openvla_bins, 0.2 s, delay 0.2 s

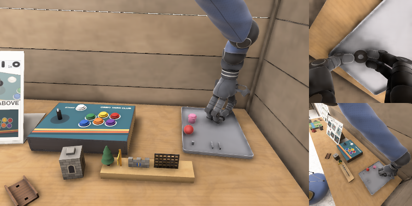R 268 62 839, -4 89 46, -77 27 -58, 30, tips 0 -28 158, 15 25 160, -15 25 160. Base. Camera 443, 3 -88 -47

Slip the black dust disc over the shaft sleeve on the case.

128 123 125 128 128 128 25 128 128 128 128 129 128 128 129 128 128 128 128
